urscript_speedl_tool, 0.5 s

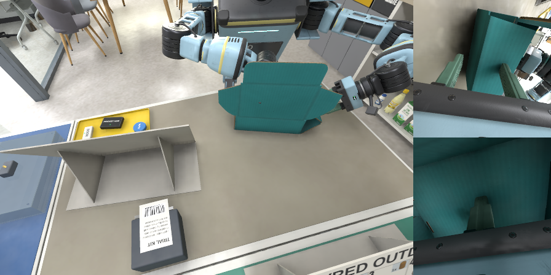R 184 572 554, 9 99 -10, -98 11 14, 0. L 366 514 525, -78 62 12, -61 -79 8, 63. Base. Camera 587, -5 78 62, 100 7 0

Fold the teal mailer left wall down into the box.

speedl(in_tool([0.000, 0.000, 0.000, 0.00, 0.00, 0.00]), a=5) # right
rq_move(255) # right
speedl(in_tool([0.000, 0.095, 0.077, 0.48, 0.03, 0.02]), a=5) # left
rq_move(111) # left
set_base([0.000, 0.000, 0.000])
